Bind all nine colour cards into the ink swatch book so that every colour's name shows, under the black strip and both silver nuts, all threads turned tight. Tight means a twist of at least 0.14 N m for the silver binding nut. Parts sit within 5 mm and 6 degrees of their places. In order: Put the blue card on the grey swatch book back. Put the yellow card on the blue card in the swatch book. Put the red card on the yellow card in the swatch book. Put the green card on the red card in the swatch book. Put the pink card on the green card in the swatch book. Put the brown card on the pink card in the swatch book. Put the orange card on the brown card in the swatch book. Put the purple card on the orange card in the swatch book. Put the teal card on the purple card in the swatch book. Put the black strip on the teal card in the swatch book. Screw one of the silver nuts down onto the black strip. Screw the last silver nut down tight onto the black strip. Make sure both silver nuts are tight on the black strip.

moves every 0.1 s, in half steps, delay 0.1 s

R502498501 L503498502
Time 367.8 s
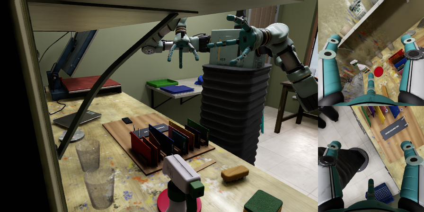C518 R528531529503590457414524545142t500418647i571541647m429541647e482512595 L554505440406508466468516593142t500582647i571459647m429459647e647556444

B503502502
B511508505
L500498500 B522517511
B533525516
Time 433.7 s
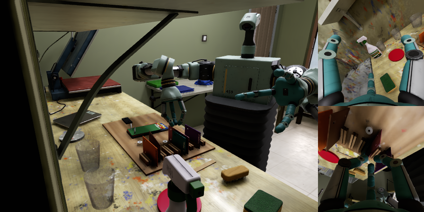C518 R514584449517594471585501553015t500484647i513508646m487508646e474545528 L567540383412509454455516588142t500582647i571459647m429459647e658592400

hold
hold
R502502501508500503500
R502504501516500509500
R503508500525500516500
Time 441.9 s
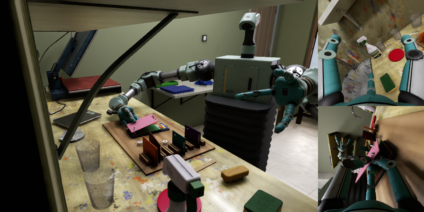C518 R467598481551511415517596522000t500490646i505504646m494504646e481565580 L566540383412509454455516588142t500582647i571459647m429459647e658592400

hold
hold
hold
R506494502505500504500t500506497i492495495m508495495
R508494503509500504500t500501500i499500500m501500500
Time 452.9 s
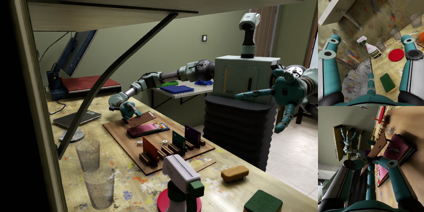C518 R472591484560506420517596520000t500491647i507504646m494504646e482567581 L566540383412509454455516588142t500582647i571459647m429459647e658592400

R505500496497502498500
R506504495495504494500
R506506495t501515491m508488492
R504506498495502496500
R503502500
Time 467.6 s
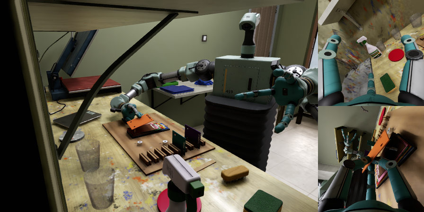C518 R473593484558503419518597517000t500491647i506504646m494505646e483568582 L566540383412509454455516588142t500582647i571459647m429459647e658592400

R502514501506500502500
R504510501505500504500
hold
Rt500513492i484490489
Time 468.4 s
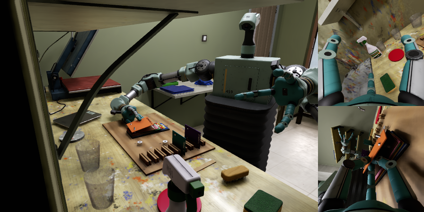C518 R473597484558506419517596520000t500491646i506504646m495505646e483569581 L566540383412509454455516588142t500582647i571459647m429459647e658592400

R504496501506500502500t500510495i488492492m511493493
R504494501511500505500t500503499i496497498m504497498
R507492500517500507500t500499500i501500500m499500500
R507492500522500511500t500498500i502501500m498501500
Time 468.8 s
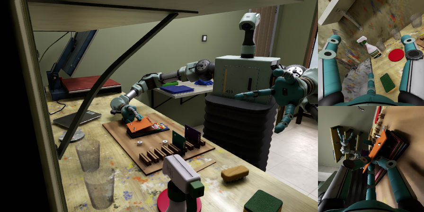C518 R473597484558509419517596522000t500490647i506504646m494505646e483568582 L566540383412509454455516588142t500582647i571459647m429459647e658592400

R508492499528500516500t500497499i503502499m497502499
R508494499537500520500t500497499i503502499m496502499
R508496499548500526500t500490499i511506500m490505500
R507496498557500530500t500492500i509505501
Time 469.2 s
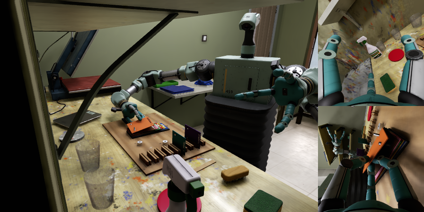C518 R474597484557524422510593536007t500487646i509506646m492507645e482563584 L566540383412509454455516588142t500582647i571459647m429459647e658592400

R503496500565500533500t500495500m493503501
R502494501570500537500
R497498508572500538500
R493502512569502538500
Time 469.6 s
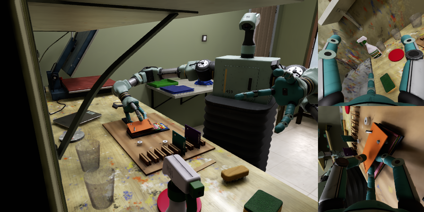C518 R474597484551557436495577564024t500479646i517510647m483511646e481557582 L566540383412509454455516588142t500582647i571459647m429459647e658592400

R489504519564502535500i501501500
R487500521556502531500
R490488517544502525500
R496476512530500517500
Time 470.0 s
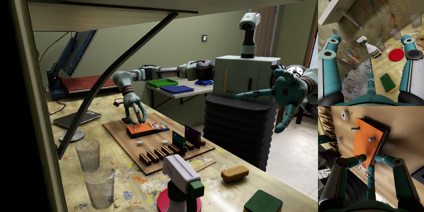C518 R472599487537584461483547586024t500480646i517510646m483511646e477554575 L566540383412509454455516588142t500582647i571459647m429459647e658592400

R500476507518500509500
hold
hold
R502496501
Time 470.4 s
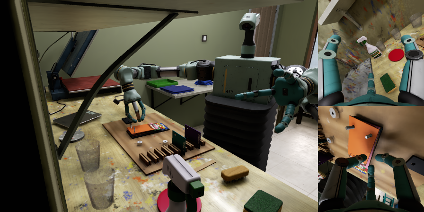C518 R471596489530591473480534592025t500480646i518510647m483511646e476552571 L566540383412509454455516588142t500582647i571459647m429459647e658592400

hold
hold
R518482489502510494500i499499500m500499500
R535466473505520486500t500504499i494497498m505496498
R564458450512536477500t500503500i497498500m502498500
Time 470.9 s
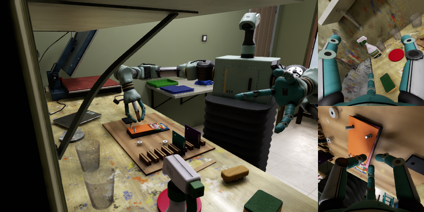C518 R471596489531591474481533592025t500480646i518510647m483511646e476551571 L566540383412509454455516588142t500582647i571459647m429459647e658592400

R584460433518548469500t500502500i497498499m503498499
R606466417525558466500t500506497i492495496m508495496e485508419
R619470409528564466500t500501500i499499500m501500500
R627474405533566469500t500505498i494497497m505497497
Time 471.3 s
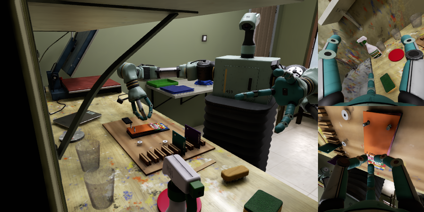C518 R483590479538589473507526596015t500483646i513507645m487507645e474552563 L566540383412509454455516588142t500582647i571459647m429459647e658592400

R631476406535566473500t500497502i503502502m497502502
R633478407536566482500t500503499i496498498m504497498
R636478406537568490500t500498501i502501502m498501502
R640476407539568501500t500505498i495497498m505497498
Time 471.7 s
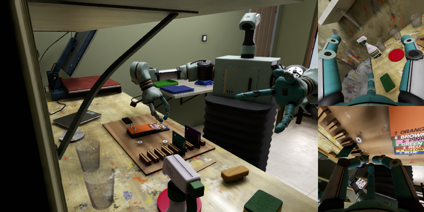C518 R503587464542587475543505590010t500485645i511506644m489506644e473554546 L566540383412509454455516588142t500582647i571459647m429459647e658592400

R642476408539566511500t500497501i504502502m496503502
R634478419532562524500t500498501i504502502m496503502
R619484433526554532500t500497502m495503503
R592494453518540533500
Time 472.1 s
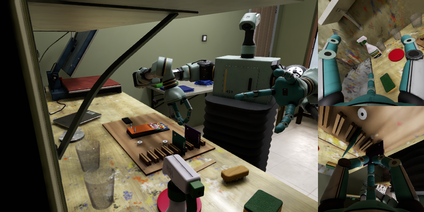C518 R524584450530593481572490569011t500485645i511506645m488507645e476551520 L567540383412509454455516588142t500582647i571459647m429459647e658592400

R563502472510528530500
R535506486
R515504496502508511500
hold
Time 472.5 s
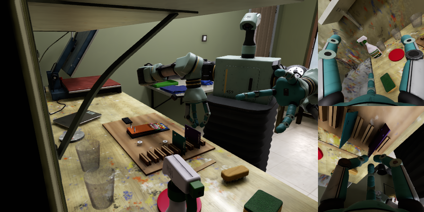C518 R536584443511598485585499553016t500484646i513508646m486508647e484544502 L567540383412508454455516588142t500582647i571459647m429459647e658591400

hold
R500498503
hold
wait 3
R498498506
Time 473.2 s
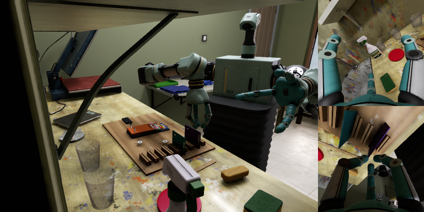C518 R537584443509599486585500552016t500484646i513508646m486508647e484543500 L567540383412508454455516588142t500582647i571459647m429459647e658592400

hold
hold
hold
hold
R500512503
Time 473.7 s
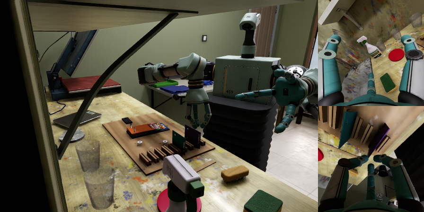C518 R536584443509599485585500552016t500484646i513508646m486508647e484544501 L567540383412508454455516588142t500582647i571459647m429459647e658592400

R499528502
R500540503
R500540503
R500530503
